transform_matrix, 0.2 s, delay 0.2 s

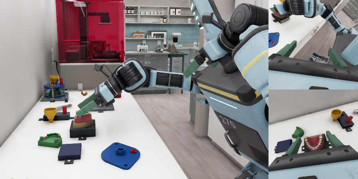R 697 -72 85, 82 -10 -56, -12 -99 0, 86. L 348 119 241, 15 -77 -62, -92 -34 19, 110. Base. Camera 750 818 334, -26 -94 -20, -96 27 0
right matrix: 0.558 -0.120 0.821 0.697 -0.070 -0.993 -0.097 -0.072 0.827 -0.003 -0.562 0.085; gripper: 0.086
left matrix: 0.355 -0.922 0.151 0.348 -0.545 -0.336 -0.768 0.119 0.759 0.191 -0.622 0.241; gripper: 0.110
base: 0.000 0.000 0.000

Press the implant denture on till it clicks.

right matrix: 0.558 -0.119 0.822 0.659 -0.069 -0.993 -0.096 -0.067 0.827 -0.003 -0.562 0.150
left matrix: 0.356 -0.922 0.151 0.348 -0.545 -0.336 -0.768 0.119 0.759 0.191 -0.622 0.241
